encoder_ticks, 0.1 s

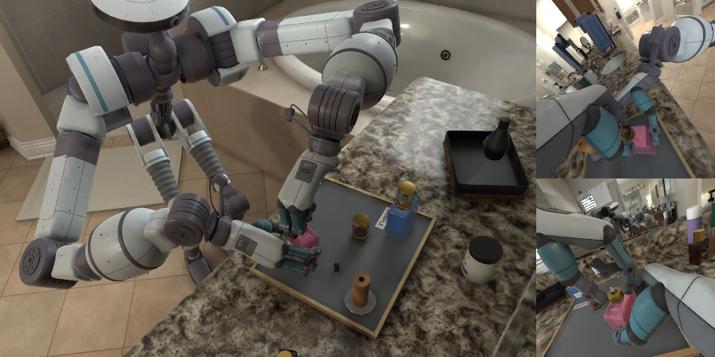R joints 89 38 -45 111 -118 57 -109, 781 25 59, -5 79 -61, 100 7 0, 67, tips 22 13 153, 30 100 154, 6 101 154. L joints 140 40 -93 97 105 -57 -6, 781 29 118, 1 -2 -100, -47 88 -2, 18, tips 20 -30 153, 25 -82 154, 9 -55 88. Torso joints 292. Camera 1270 -264 809, -65 31 -69, 52 85 -10
3060,2475,1541,3307,708,2693,811,67,22,13,153,30,100,154,6,101,154,3641,2505,988,3150,3248,1400,1979,18,20,-30,153,25,-82,154,9,-55,88,292

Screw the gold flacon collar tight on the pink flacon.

3060,2475,1541,3307,708,2693,811,52,22,32,151,29,88,153,7,94,153,3641,2505,988,3150,3248,1400,1979,17,21,-32,154,22,-84,155,8,-55,93,292
